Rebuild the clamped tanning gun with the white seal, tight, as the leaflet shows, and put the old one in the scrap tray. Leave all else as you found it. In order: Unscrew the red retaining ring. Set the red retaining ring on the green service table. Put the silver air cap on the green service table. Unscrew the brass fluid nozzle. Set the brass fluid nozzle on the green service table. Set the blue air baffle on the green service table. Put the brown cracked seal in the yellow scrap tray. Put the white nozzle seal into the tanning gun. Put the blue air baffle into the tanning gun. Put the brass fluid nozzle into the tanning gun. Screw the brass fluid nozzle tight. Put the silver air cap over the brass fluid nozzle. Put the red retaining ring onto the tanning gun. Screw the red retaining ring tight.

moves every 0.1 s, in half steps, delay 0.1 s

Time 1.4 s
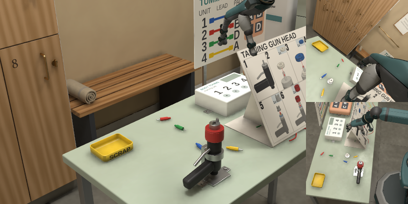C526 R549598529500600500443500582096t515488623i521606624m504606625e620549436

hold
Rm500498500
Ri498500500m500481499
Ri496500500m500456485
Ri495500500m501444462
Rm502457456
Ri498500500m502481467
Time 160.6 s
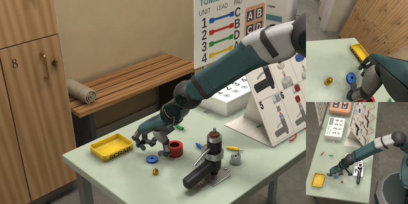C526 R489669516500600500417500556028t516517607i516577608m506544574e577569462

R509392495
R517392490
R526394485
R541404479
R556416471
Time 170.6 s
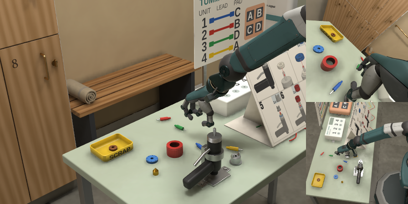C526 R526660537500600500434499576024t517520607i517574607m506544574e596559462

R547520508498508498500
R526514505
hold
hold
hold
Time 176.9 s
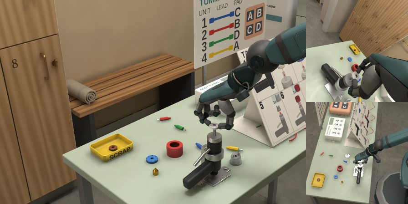C526 R530640494500600500419500558012t517526607i518561608m506545564e621549433

R502520500
R500520500
R500518500
R500514500
hold
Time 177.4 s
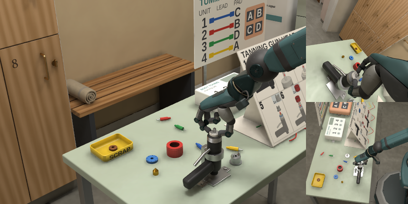C526 R530645494500600500419500558012t517526607i518561608m506545564e618549435

hold
hold
Rt500501499i500497499
Rt500501500i500499500
Rt500498500i500502500
Rt500495500i500504500
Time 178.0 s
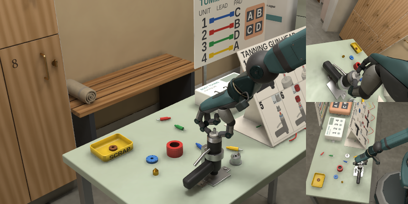C526 R530645494500600500419500558012t517526606i518561608m506545564e618549435

Rt499489502i499514499m500499503
Rt498487504i498518499m500499506
Rt498495500i497518498m500499507
Rt499500498i498506499m500500506
Rt501503497i500499500m500500505
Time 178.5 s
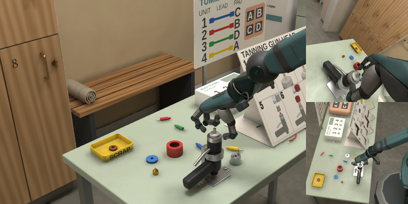C526 R530645494500600500419500558031t516514609i517577608m506544568e618549435

Ri501496501
Ri500497501
Rm500500501
hold
R500488500
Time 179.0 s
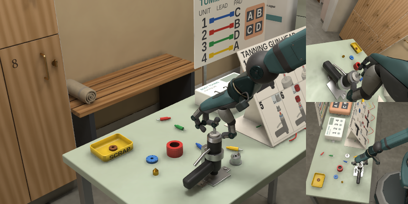C526 R530645494500600500419500558029t516517607i516578608m506544574e618549435

R500466500
R498440502
R496418503
R474424515
R437452534500498500500
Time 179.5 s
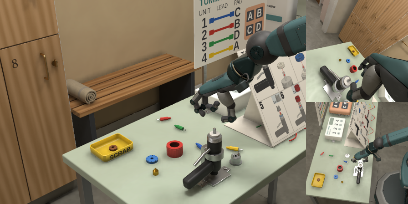C526 R529631494500600500419500558028t516517607i516577608m506544574e622549432

R407480548
R396494553500496500500
R400506551
R404522552
R413548547500498502500
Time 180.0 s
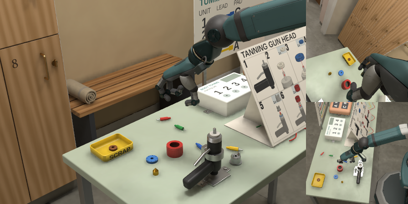C526 R505628507501600500417501556028t516517607i516577608m506544574e604552444

R426572539
R446592527502498502500
R461604519
R476606511
R487602506
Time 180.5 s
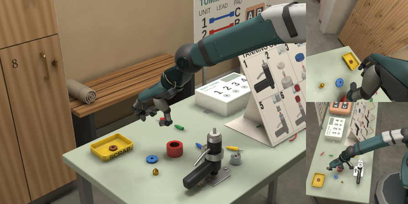C526 R490649515501600500417501555028t516517607i516577608m506544574e585562457

R496586503
R500566502
R500540500
R500518500
hold
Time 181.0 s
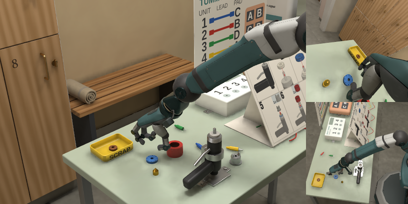C526 R489667516500600500417500555028t516517607i516577608m506544574e578568461

R502500500
hold
R500510500
R500530500
R500544500
R500544500
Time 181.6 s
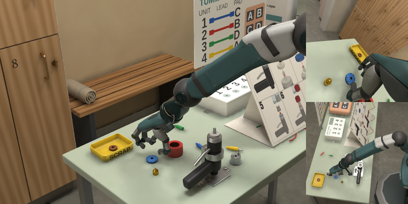C526 R489670516500600500417500555028t516517607i516577608m506544574e577569462

R500536498
R500524498
R500512498
R500504500
hold
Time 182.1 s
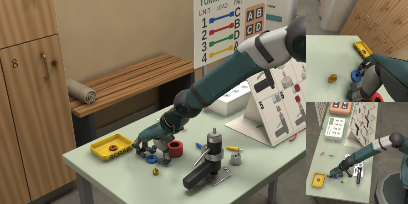C526 R489678516500600500417500555028t516517607i516577607m506544574e574572464

hold
Rt500505500i500495500
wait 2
Rt501503500i501495500
hold
Ri500495501
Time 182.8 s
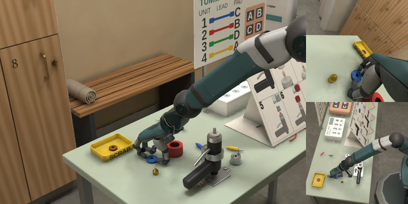C526 R489678516500600500417500555022t516521607i517573607m506544574e574572464

Rt500501500i500496501
Rt500503500i500495501
Rt499500499i500499499
Rt500502499i500498499m500500497
hold
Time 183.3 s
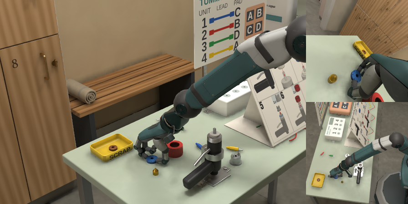C526 R488678516500600500417500555017t517523607i517567608m506544574e574572464

Rt501504499i501496499m500500497
Rm500500497
Rm500500497
Rm500500497
R500492500t499503499m500500497
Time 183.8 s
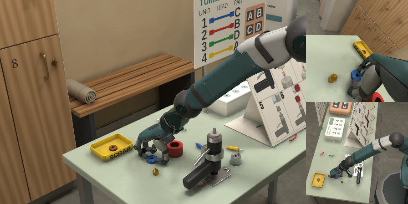C526 R489678516500600500417500555016t518524606i518568607m506544569e574572464

R500476500
R500452500m500500497
R502432500
R504414501
R506402497i500495498m500501498
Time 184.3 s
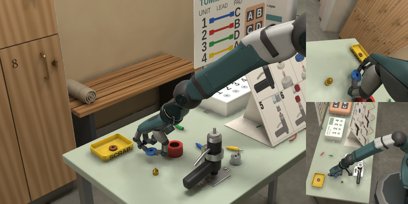C526 R489669516500600500417500555016t517525606i518568608m506544565e577569462

R513396492
R524398487
R541408479
R559422469
R572440461498502500500
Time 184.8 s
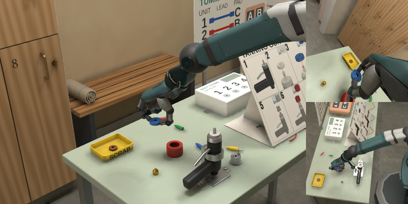C526 R494643513500600500417499555016t517525606i517568608m506545563e589559454

R584462457
R591482454498502498500
R593496452498502498500
R589504453
R578510460500502500500
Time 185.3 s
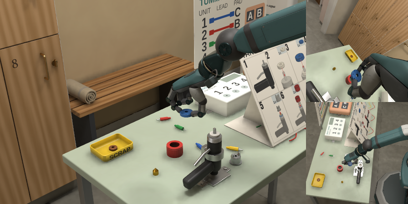C526 R516634501500600500418499557016t517525606i517568608m506545563e610550441

R563514468
R543518480498502498500
R526516489
hold
hold
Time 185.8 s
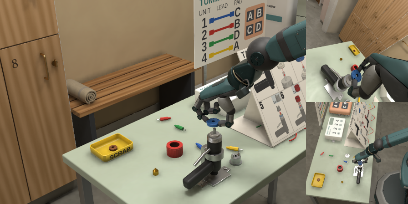C526 R530637493500600500419500558016t517525606i517568608m506545563e621549433

R500500500
hold
R500502498
R500508498
R500514498
R500518500
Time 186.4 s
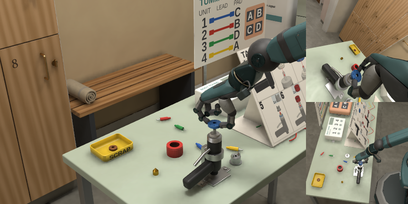C526 R530638493500600500419500558016t517525606i517568608m506545563e621549433

R502518500
R502516500
R500512500
R500510500
R500508500
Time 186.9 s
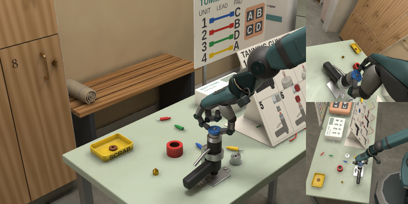C526 R531643493500600500419500558016t517525606i517568608m506545563e620549434

hold
hold
Rt500502499
Rt500501499i500498499
Rt500499500i500501500
Rt500497500i500502500
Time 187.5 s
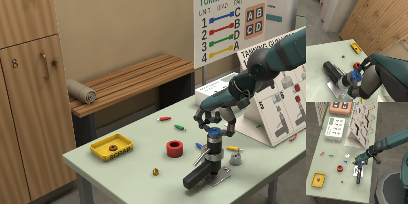C526 R531643493500600500419500558017t517525606i517568608m506545563e619549434

Rt499495501i499504500
Rt498491501i499509500m500499503
Rt499494500m500500506
Ri500505500m500500506
Ri500501500m500500506
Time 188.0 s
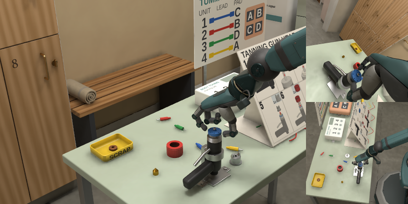C526 R531644493500600500419500558029t516516607i516577608m506544567e619549434

Rm500499505
Rm500499504
hold
hold
R500480500
R500460500
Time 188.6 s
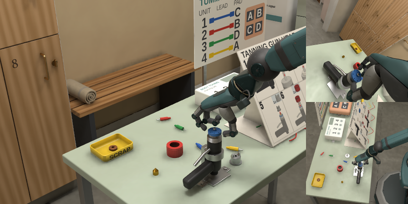C526 R531644493500600500419500558029t516516607i516578608m506543574e619549434

R500450500
R500454500
R500470500
hold
hold
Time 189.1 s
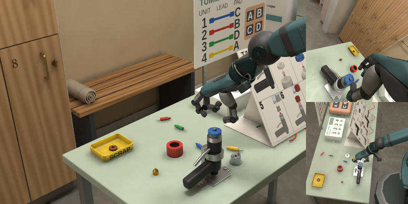C526 R531633493500600500419500558029t516516607i516578608m506543574e623549431

R500500500
hold
Rt500498504i499503505
Rt503491512i498511514
Rt501482517i499522516
Rt498476512i501523510
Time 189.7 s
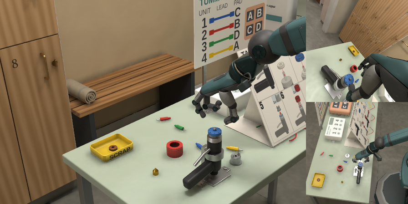C526 R531633493500600500419500558038t518511615i514586618m506543574e623549431

Rt499481505
Rt498489499i501506499
Rt499495499
hold
hold
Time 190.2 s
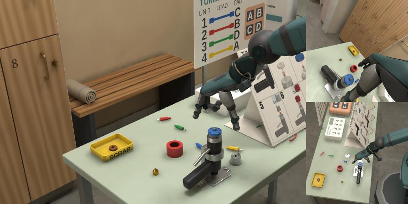C526 R531633493500600500419500558069t516489623i516604624m506543574e623549431

hold
R500476500t500517502i499487501
R496454501
R473444504500498500500t500515501
R447448507500494500500t500509499i500491499
R416466511500490500500t500509500i501490500
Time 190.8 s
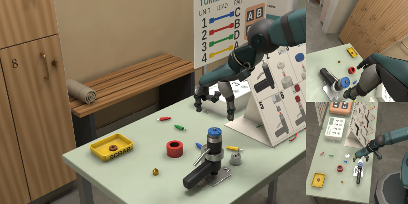C526 R529625493500600500418500558048t515503625i515590626m506543574e624549431

R395488514500490500500t500512500i501489500
R387512515500490500500t500512500i500488500
R393532514500492502500t500510500i500488500
R412558508502492502500t500509500i500495500
R430584507t500502500i500495500
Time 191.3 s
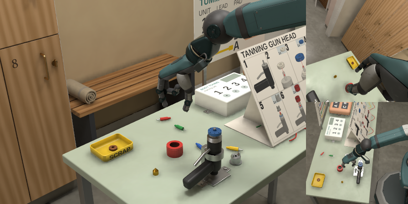C526 R506623497501600500414501551027t515517625i515576626m506543574e604552443

R451604504500496502500t500503500
R469610502t500501499i500495499
R484606500t501507499i501492499m500500498
R492596499t500502499i500497499m500500501
R498576500t500505499i500495499m500500499
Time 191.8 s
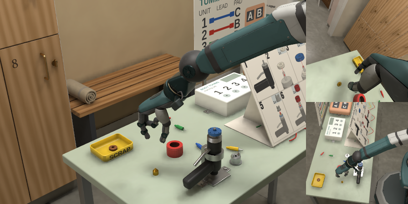C526 R492646499501600500412501548017t515523624i515568625m506543574e588558450

R500554500t499498501i499504501m500500502
R500528500
Rt500498501
hold
hold
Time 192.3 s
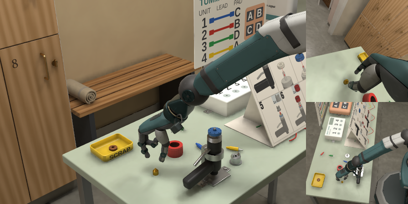C526 R491661499500600500412500548016t515525625i515569626m506543575e583561453

hold
R502522500
R502542500
R500550500
R500544500
R502530500
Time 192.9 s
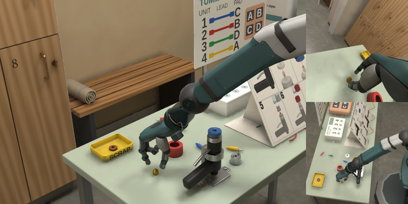C526 R491668499500600500412500548016t515525625i515569626m506543575e581563454

R502518500
R500508500
hold
R500500500
hold
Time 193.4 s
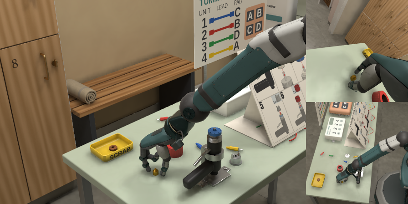C526 R491673499500600500412500548016t515525625i515569626m506543575e579565455

Rt500507500i500493500
hold
Ri501493500
Rt500505500i501492500
Rt500505500i501493500
Rt500505500i501493500
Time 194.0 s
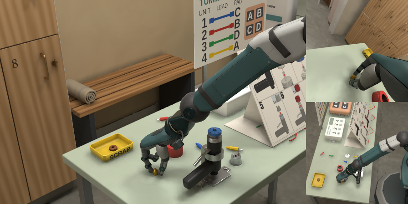C526 R491673499500600500412500548004t515532625i516560626m506543575e579565455

Rt500503499i501495498m500500499
Rt500506498i501491497m500500498
Rt501511496i502488495m500500497
Rt501512496m500500497
Rt501513496i502488496m500500497
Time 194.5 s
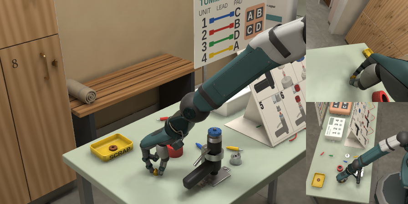C526 R491673499500600500412500548002t515533625i516558626m506543572e579565455

Rm500500497
Rm500500497
hold
Rm500500497
R500496500
R500482500
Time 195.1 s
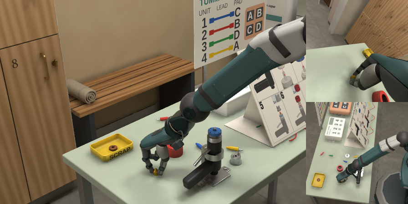C526 R491673499500600500412500548002t515533624i516558626m507544567e579565455

R500462500t502512497m500500497
R500436500
R502416500
R506402499m500501498
R512394500
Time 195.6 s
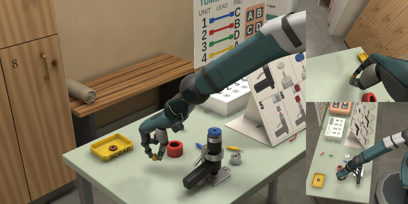C526 R491658499500600500412500548002t516533625i516558626m507544564e584561453

R525392497500502500500
R539396495
R562414492500504500500
R582434491500506498500
R599462487498508498500
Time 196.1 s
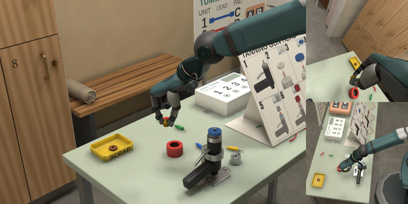C526 R502633497499600500413499550003t516533625i516558626m507545563e600553445

R605486486498510498500
R601504487500510500500
R588510490500508498500
R565516495500506498500
R543520498498506498500
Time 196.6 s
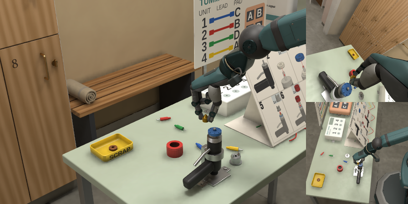C526 R525630493499600500417499556003t516533625i516558626m507545563e620549433

R522516501
hold
hold
hold
hold
R500506500
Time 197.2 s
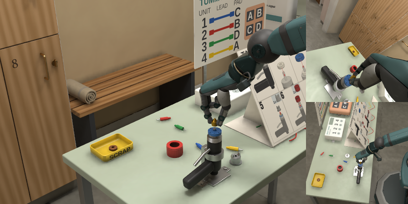C526 R530633493500600500419500558003t516533625i516558626m507545563e623549431

R500514500
R500516500
R500512500
hold
hold
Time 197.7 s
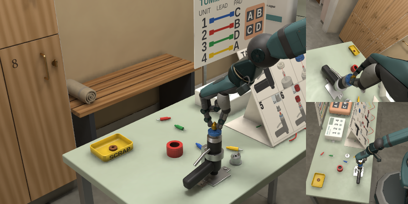C526 R530635493500600500419500558003t516533625i516558626m507545563e622549432

hold
Rt501506498i501494498
Rt500501500i500500501
Rt500498500i500502500
Rt500496500i500504500
Rt500494500i499507499m500500502
Ri499506499m500497504
Rt500499499i499503499m500499507
Rm500500504
